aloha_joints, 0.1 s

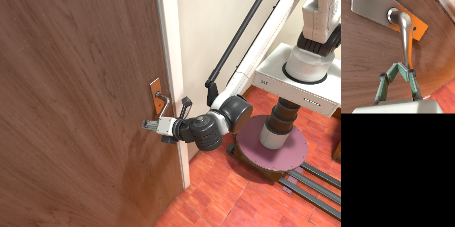R joints 5 43 131 -64 76 -37, 784 -283 1022, 16 -89 -43, -56 28 -78, 0. Torso joints 300. Camera 1010 116 1587, -43 -49 -76, -67 73 -10
[0.087, 0.754, 2.288, -1.111, 1.333, -0.648, 0.00, 0.300]

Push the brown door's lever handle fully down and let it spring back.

[0.092, 0.765, 2.316, -1.112, 1.327, -0.688, 0.00, 0.299]
